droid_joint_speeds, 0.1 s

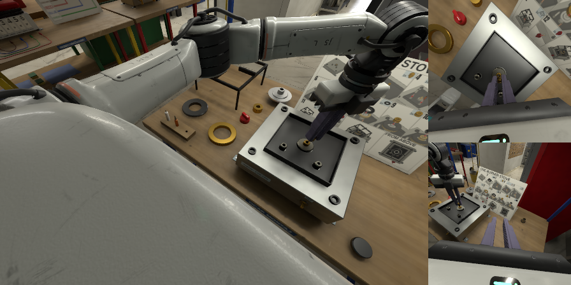R joints 118 102 -95 127 -80 56 0, 456 -336 1113, 73 39 -56, 47 -88 0, 19. L joints 89 6 -82 66 -94 97 108, 529 7 941, 0 0 -100, 75 -66 1, 13. Torso joints 341. Base. Camera 127 46 1301, 46 37 -81, 63 -78 0

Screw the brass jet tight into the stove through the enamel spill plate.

[0.00, 0.00, 0.00, 0.00, 0.00, 0.00, 0.00, 0.85, -0.02, -0.02, -0.01, -0.09, 0.02, 0.01, -0.06, 1.00, 0.000, 0.000, 0.000, 0.00]
